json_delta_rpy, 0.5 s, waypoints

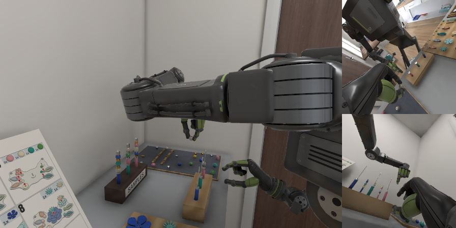R 338 76 60, 56 79 -26, 30 11 95, 15, tips 15 26 125, 15 68 125, 7 43 74, -10 40 66, -22 39 60. L 444 162 171, 1 1 -100, 89 46 1, 3, tips 15 -34 124, 16 -60 125, 7 -44 67, -10 -42 59, -22 -41 53. Base. Camera -179 513 404, 90 -39 -21, -39 -92 3

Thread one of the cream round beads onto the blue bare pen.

{"right": {"position": {"x": -0.1, "y": -0.2, "z": -0.1}, "thumb": {"thumb_x": 0.0, "thumb_y": -0.1, "thumb_z": 0.0}, "index": {"index_x": -0.1, "index_y": 0.7, "index_z": 0.5}, "ring": {"ring_x": -0.1, "ring_y": 0.0, "ring_z": 0.1}, "little": {"little_x": 0.2, "little_y": 0.0, "little_z": 0.1}}, "left": {"position": {"x": -56.6, "y": 23.4, "z": 17.2}, "rotation": {"roll": -0.1, "pitch": 0.2, "yaw": -21.1}, "grip": 0.00, "thumb": {"thumb_x": 0.3, "thumb_y": -5.3, "thumb_z": -1.4}, "index": {"index_x": 0.7, "index_y": 5.4, "index_z": -1.8}, "middle": {"middle_x": 0.0, "middle_y": 0.0, "middle_z": -0.2}, "ring": {"ring_x": -0.2, "ring_y": -0.2, "ring_z": -0.2}, "little": {"little_x": 0.4, "little_y": 0.0, "little_z": -0.1}}}
